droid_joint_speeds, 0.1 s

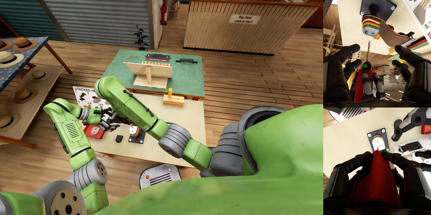R joints -40 -7 88 38 104 165 95, 417 85 321, 1 0 -100, 64 77 0, 20, tips 20 -18 146, 18 18 145, -18 17 145, -18 -18 146. L joints 19 -24 82 52 148 165 -77, 449 164 283, -2 -64 -77, 100 -2 0, 70, tips 19 43 146, 18 -43 146, -18 -43 146, -18 43 146. Torso joints 829. Base. Camera 100 -18 863, 52 -16 -84, -28 -96 0

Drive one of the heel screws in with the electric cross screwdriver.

[-0.10, 0.01, 0.02, -0.07, 0.03, -0.03, 0.42, 0.96, 0.000, 0.000, 0.000, 0.000, 0.000, 0.000, 0.000, 0.000, 0.000, 0.000, 0.000, 0.000, 0.00, 0.00, 0.01, -0.02, 0.00, 0.00, 0.00, 0.45, 0.000, 0.000, 0.000, 0.000, 0.000, 0.000, 0.000, 0.000, 0.000, 0.000, 0.000, 0.000, 0.000, 0.000, 0.000, 0.00]
